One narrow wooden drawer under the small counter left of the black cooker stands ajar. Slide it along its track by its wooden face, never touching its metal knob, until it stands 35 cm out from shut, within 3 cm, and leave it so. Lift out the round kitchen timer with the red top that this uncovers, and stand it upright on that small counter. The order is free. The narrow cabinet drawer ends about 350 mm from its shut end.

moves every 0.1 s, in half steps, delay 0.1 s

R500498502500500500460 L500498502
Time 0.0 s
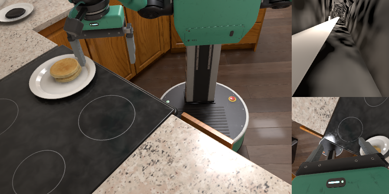C547 R468596369500600500400500504110e429561452 L611612347500600499400500504110e667571422

R510504504500496500460
R524516504500490500460
R546534506500482500462
R566552508500474500500
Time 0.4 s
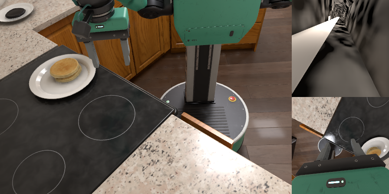C547 R471599369500600500400500499053e429561451 L611612347500600500400500504110e667571422

R582562510500466500500e516506470
R586564510500464500500e522504468
R588566510500464500500e524508462
R588566510500466500500e526512456
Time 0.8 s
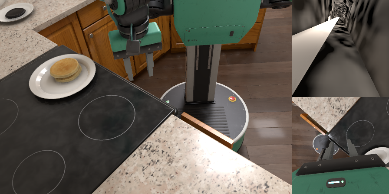C547 R489612371499600500403500475040e431563446 L611612347500600500400500504110e667571422

R586566510500466498500e530512454
R586568510500464498500e534514452
R586568510500464500500e540516448
R586566510500464500500e544518448
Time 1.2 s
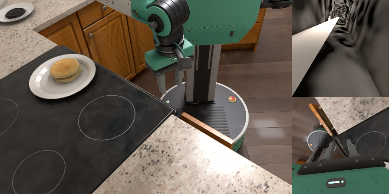C547 R507627373500600500413500451040e438565437 L611612347500600500400500504110e667571422

R584568510500464498500e546520446
R578572508500466498500e546524446
R562576508500472500500e540528452
R542578506500484500500e530532460
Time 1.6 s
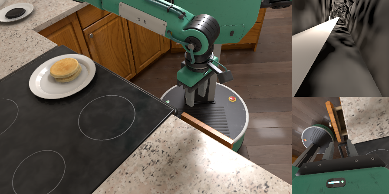C547 R525643374500600500429500430040e447568427 L611612347500600499400500504110e667571422

R520564504e516528472
R506544504500498498500e508520482
R500522502e502512490
hold
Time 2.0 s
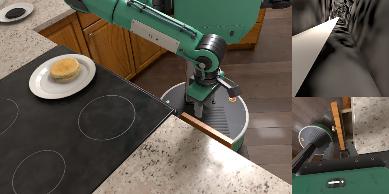C547 R529655375500600501432500426040e452573421 L611612347500600500400500504110e667571422

hold
R500498502
hold
hold
R498496504
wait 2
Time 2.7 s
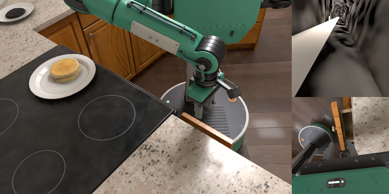C547 R529656375500600501432500426040e452574420 L611612347500600500400500504110e667571422

hold
R500510502
R500526502
R500550502
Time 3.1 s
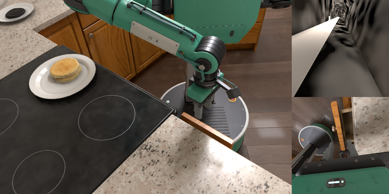C547 R529657375500600500432500427040e451574420 L611612347500600499400500504110e667571422

R498566502
R498568502e510528480
R498558502
R500538502498500500500
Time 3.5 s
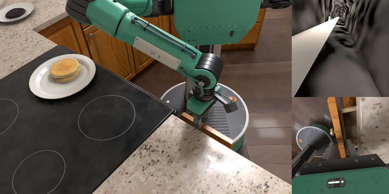C547 R529671375500600501432501426040e452580416 L611612347500600500400500504110e667571422

R500524504
R500510502
hold
R498498502
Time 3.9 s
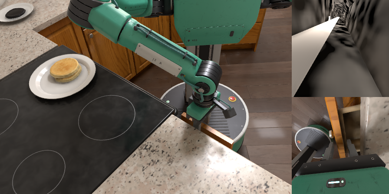C547 R529675375500600500432500427040e453582415 L611612347500600500400500504110e667571422

hold
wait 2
R500498502500500500460
hold
hold
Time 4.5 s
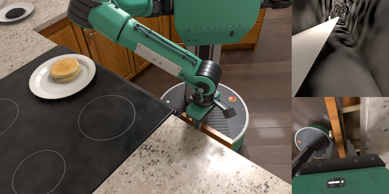C547 R529675375500600500432500426026e453582415 L611612347500600500400500504110e667571422

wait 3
R504498506
R514498516
R532498536
R550498556e534486492
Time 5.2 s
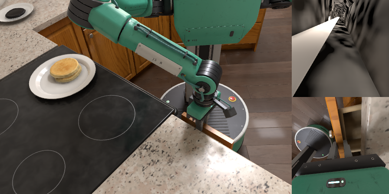C547 R529675376500600500432500426019e454582415 L611612347500600500400500504110e667571422

R566498572e548480490
R572498578e556482488
R576498582e562482486
R576498580e566482488
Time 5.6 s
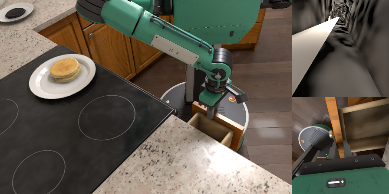C547 R541675389500600500432500426019e462578413 L611612347500600500400500504110e667571422

R576498580
R578498580
R576498578
R576498576e584486496
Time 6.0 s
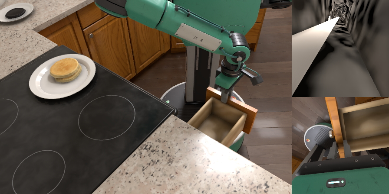C547 R557675406500600500432500426019e476574412 L611612347500600500400500504110e667571422

R570498570
R560498560
R544498542
R530498526
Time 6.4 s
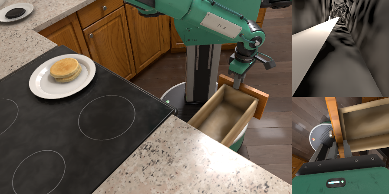C547 R570676421500600500432500426019e492571412 L611612347500600500400500504110e667571422

R518498514
hold
R506498500
hold
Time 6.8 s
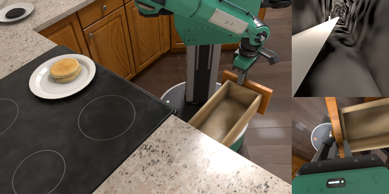C547 R574676425500600500433500426019e497570412 L611612347500600500400500504110e667571422

hold
R514498508
R524498518
R528498522
R522498516
R514498508
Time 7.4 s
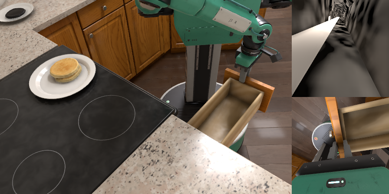C547 R576676428500600500433500426019e500570412 L611612347500600500400500504110e667571422

hold
hold
hold
R506498498498502500513
R506496498
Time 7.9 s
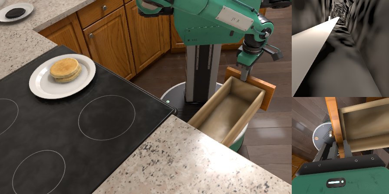C547 R578676429500600501433500426019e502570412 L611612347500600500400500504110e667571422

Re502496504
R498498500500500500500
R496488502
R496472502 L496496504
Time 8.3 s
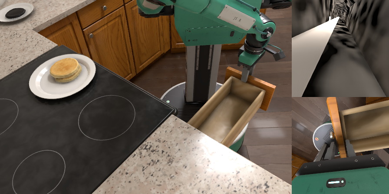C547 R579675429500600500432500427032e502570413 L612612347500600500400500504110e667571422

R492458492498504500500
R480450478494512500500
R470458464490522500500e462466522
R462476456488530500500e468466522 L498498502
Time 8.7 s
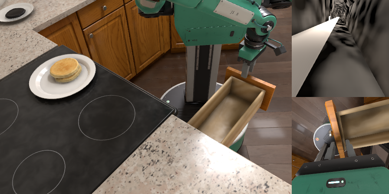C547 R577668426500600498429499429032e497566415 L611612347500600500400500504110e667571422

R460492452486534498500e474472520
R460496450486536498500
R460496450486536500500
R458496450484536500500
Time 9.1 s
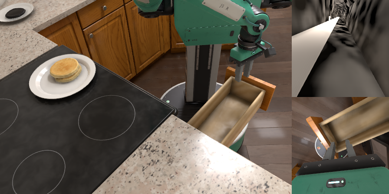C547 R569665416499599489415494448032e491560420 L611612347500600500400500504110e667571422

R458496452484534500500
R458494452484534500500e494478520
R458494452486536500500e498480520
R458494452486536500500
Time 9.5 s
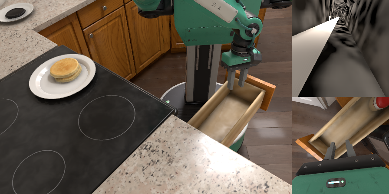C547 R562664406496598480405490470032e489555424 L612612347500600500400500504110e667571422

R458496452484534500500
R458494452484536500500
R458494452484536500500
R458494454486534500500
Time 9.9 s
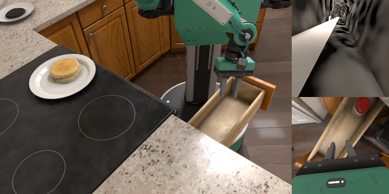C547 R552663394489595471401488501032e488552427 L611612347500600500400500504110e667571422

R458494454486534500500
R458496454484536500500e480518482
R456498454484536500500e462536466
R456504454486534500500e456546460
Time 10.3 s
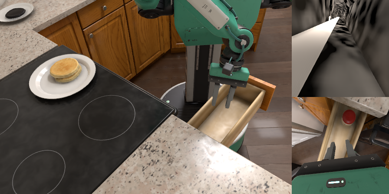C547 R543662384480592465404490528032e487552427 L612612347500600499400500504110e667571422

R456508454486534500500e460552460
R456514458484534500500e468552464
R460516462484534500500e478544470
R464520468486530500500e482544470
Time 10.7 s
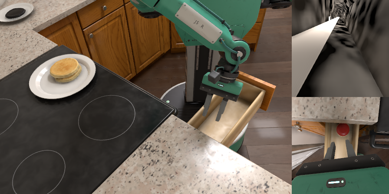C547 R534664373471588462415495552032e478562420 L611612347500600500400500504110e667571422

R472518476490524500500e486538474
R480512484494516500500
R490504492496508500500
R496500500
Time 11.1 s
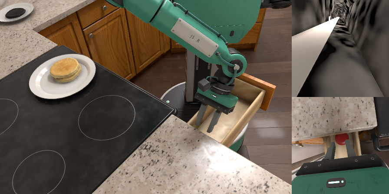C547 R528668367464585462426499567032e475568415 L611612347500600500400500504110e667571422

hold
hold
hold
R496502498496500504500e504512492
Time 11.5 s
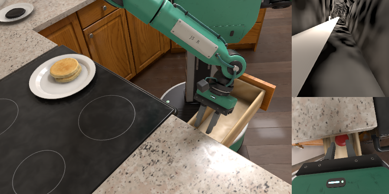C547 R528668367464585461426500568032e475569415 L611612347500600500400500504110e667571422

R492508496492500508500e506520486
R486516492486500512500e508530480
R482522486480500516500e510540474
R478526484478500520500e514550470
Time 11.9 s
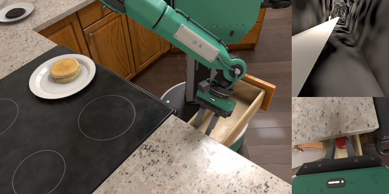C547 R526671365458579455427500568032e476572413 L611612347500600500400500504110e667571422

R478526484478500520500e512548472
R476528482482500516500e500552474
R474526480488500512500e488556476
R476520482494500506500e480546484
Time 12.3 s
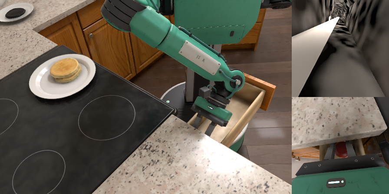C547 R521677361449566445427500568032e478582407 L612612347500600500400500504110e667571422

R482516486e476536490
R486518488e474542490
R488520492e474550488
R496516500e484534492
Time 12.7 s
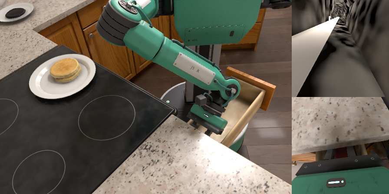C547 R518682358448564444427500568032e473590404 L611612347500600499400500504110e667571422

R508504510e504516494
R524498524
R532498532
R532500532
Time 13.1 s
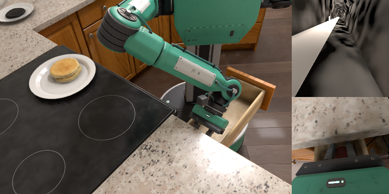C547 R521683360448564444427500568032e472595403 L611612347500600500400500504110e667571422

R528500526
R518500520
R510500514
hold
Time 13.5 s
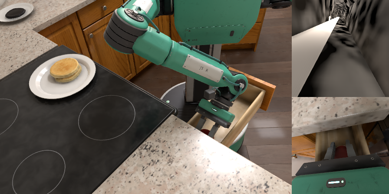C547 R526683365448564444427500568032e477596402 L612612347500600500400500504110e667571422

hold
R500500502
hold
R500500502500500500540
R498500502500500500540
R498500502500500500540
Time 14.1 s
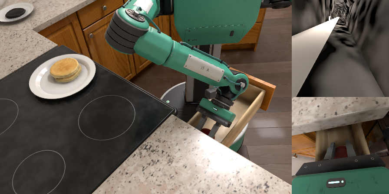C547 R526683366448564444427500568042e478596402 L611612347500600500400500504110e667571422

R498498500500500500523
hold
hold
hold
R500500504504500496500
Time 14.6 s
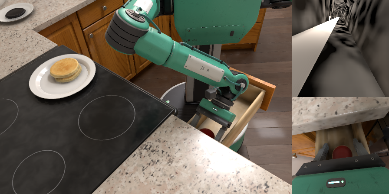C547 R526683366448564444427500568076e478596402 L611612347500600500400500504110e667571422

R502506504508500492500
R502514506514500486500e476508502
R504518508520500480500e466512504
R506520510522500478500e460518504
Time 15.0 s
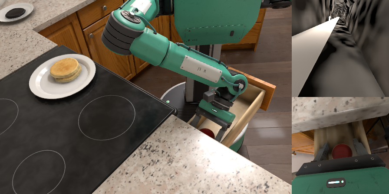C547 R527685366453572449427500568076e475597402 L612612347500600500400500504110e667571422

R506522510524500476500e460526504
R506524510524500476500e456524506
R506522510524500476500
R506518510522500480500
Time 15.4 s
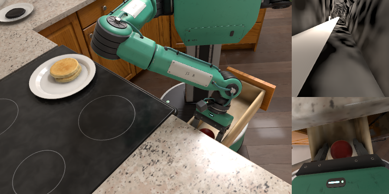C547 R528690368466587463427500568076e466601403 L611612347500600500400500504110e667571422

R506514510518500484500
R504510508512500488500
R502506504508500492500
hold
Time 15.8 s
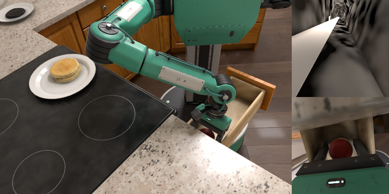C547 R530693369476594474427500568076e460605404 L611612347500600500400500504110e667571422

hold
hold
R498498502500500500460
R498498502500500500460
R498498502500500500460
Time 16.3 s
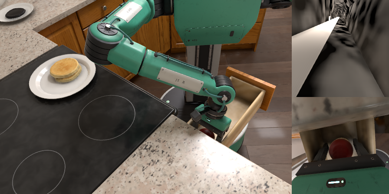C547 R530693369477594475427500568070e459606404 L611612347500600500400500504110e667571422

R500498502500500500490
R500488502500500500490
R500472502500500500490
R500442502
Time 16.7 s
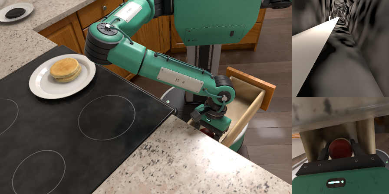C547 R530693369477594475427499568061e459605404 L611612347500600500400500504110e667571422

R500412502e494452514
R498392502e490442520
R500384502e490442522
R498386502e492448522
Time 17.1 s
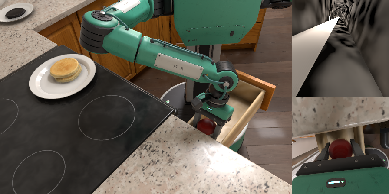C547 R530677369477594475426500568061e457596407 L611612347500600500400500504110e667571422

R496386496e492450522 L498498502
R482404480e488464520
R460430452e482482516
R440464430e474502512
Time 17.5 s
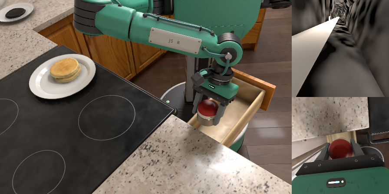C547 R528654368477594475426500568061e455586412 L611612347500600499400500504110e667571422

R430494420e472518506
R430510422e478526500
R438510428498500500500e484524498
R452506444e492518496
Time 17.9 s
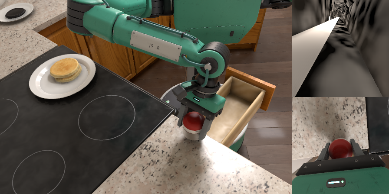C547 R515651351477594476427499568061e449588414 L611612347500600500400500504110e667571422

R468504464
R484502482
R494498494
hold
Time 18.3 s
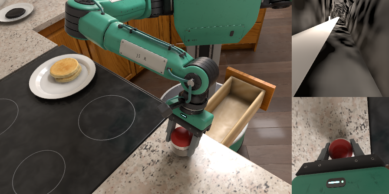C547 R508652342477594475427500568061e448590414 L611612347500600499400500504110e667571422

hold
hold
R500508502
R500518502
R500522502
